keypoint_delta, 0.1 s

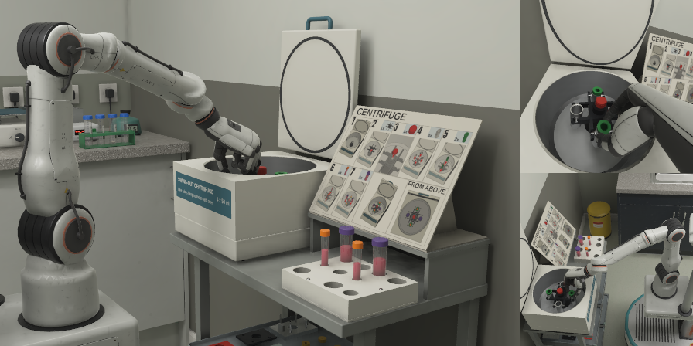R -57 354 1782, -3 93 36, 100 0 8, 14, tips 21 43 176, 21 93 177, 9 64 89, -15 61 79, -31 60 72. Base. Camera 531, 0 19 98, 100 0 0

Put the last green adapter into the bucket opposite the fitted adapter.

R499503501515501500487501498t500511497i502490498m500500500r500501500l501500500 B500500500
